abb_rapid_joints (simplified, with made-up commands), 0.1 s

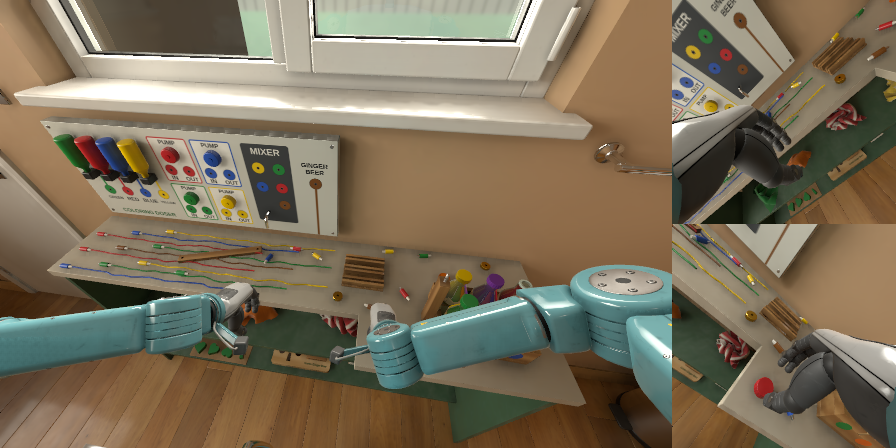R joints 73 18 -115 112 22 -85 116, 379 -44 57, 0 0 -100, 100 -6 0, 46, tips 15 16 125, 22 77 125, 4 77 126. L joints 35 65 -69 134 13 -71 77, 360 242 101, -1 0 -100, -100 0 1, 35, tips 15 -22 124, 21 -72 126, 4 -72 126. Torso joints 380. Base. Camera 127 12 641, 72 10 -69, 14 -99 0
T_ROB_R: MoveAbsJ [72.7,17.8,-115.3,112.1,22.2,-85.1,115.9], v10, fine, tool0;
T_ROB_R: g_MoveTo 45.5;
T_ROB_R: Set_thumb [14.9,16.5,124.7];
T_ROB_R: Set_index [21.5,76.6,125.3];
T_ROB_R: Set_middle [4.3,77.4,125.7];
T_ROB_L: MoveAbsJ [34.7,64.7,-69.0,134.4,13.5,-70.8,76.7], v10, fine, tool0;
T_ROB_L: g_MoveTo 35.2;
T_ROB_L: Set_thumb [15.0,-22.1,124.4];
T_ROB_L: Set_index [21.4,-72.4,125.6];
T_ROB_L: Set_middle [4.1,-72.3,125.6];
Set_torso [379.7];
Set_base [0.0,0.0,0.0];

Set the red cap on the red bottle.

T_ROB_R: MoveAbsJ [71.3,17.4,-115.9,110.1,20.8,-83.9,115.9], v80, fine, tool0;
T_ROB_R: g_MoveTo 45.8;
T_ROB_R: Set_thumb [15.0,16.2,124.7];
T_ROB_R: Set_middle [4.3,77.5,125.7];
T_ROB_L: g_MoveTo 35.1;
T_ROB_L: Set_thumb [15.0,-21.6,124.4];
T_ROB_L: Set_index [21.3,-72.3,125.6];
T_ROB_L: Set_middle [4.1,-72.9,125.6];
Set_base [0.1,0.3,0.0];
